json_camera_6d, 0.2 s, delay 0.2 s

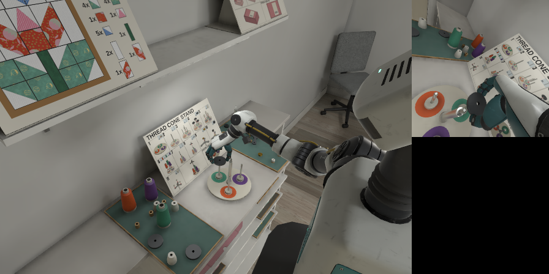R 61 100 1214, -1 79 61, -99 7 -10, 51, tips 15 13 124, 24 79 125, 7 79 125, -10 43 56, -22 42 51. Base. Camera 941, 1 -80 -61
{"arm": {"position": [0.061, 0.100, 1.214], "rotation": [0.118, 0.606, -0.787, -0.993, 0.065, -0.098], "gripper": 0.051, "thumb": [0.015, 0.013, 0.124], "index": [0.024, 0.079, 0.125], "middle": [0.007, 0.079, 0.125], "ring": [-0.010, 0.043, 0.056], "little": [-0.022, 0.042, 0.051]}, "base": [0.000, 0.000, 0.000]}

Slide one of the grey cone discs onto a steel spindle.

{"arm": {"position": [0.061, 0.108, 1.220], "rotation": [0.118, 0.606, -0.787, -0.993, 0.065, -0.099], "gripper": 0.036, "thumb": [0.015, 0.024, 0.123], "index": [0.023, 0.074, 0.124], "middle": [0.007, 0.073, 0.124], "ring": [-0.011, 0.043, 0.056], "little": [-0.021, 0.041, 0.051]}, "base": [0.000, 0.000, 0.000]}
